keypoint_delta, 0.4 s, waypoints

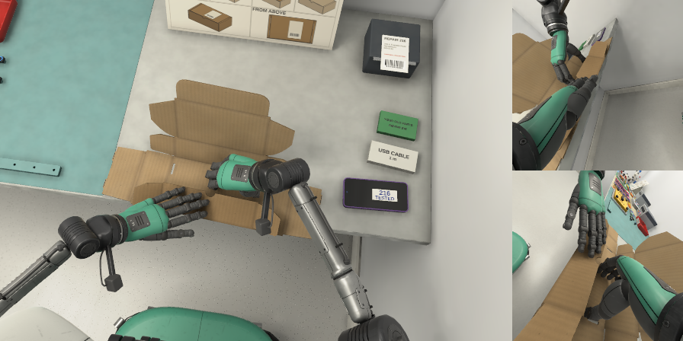R -22 1012 324, 2 99 10, -96 -1 27, 74, tips 12 1 124, 20 92 125, 4 89 125, -13 90 122, -28 90 109. L -174 1042 237, 15 98 10, -88 18 -43, 32, tips 55 -104 75, 27 -143 97, 6 -158 96, -14 -151 89, -40 -126 82. Base. Camera 1829, 2 94 34, 100 -3 0

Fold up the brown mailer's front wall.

R505515501486499501515501491t503502500i502489501m500500499r500500500l500501499 L506519509489498485482507483t500500499i500501501m496508510r491512515l501503505 B500500500
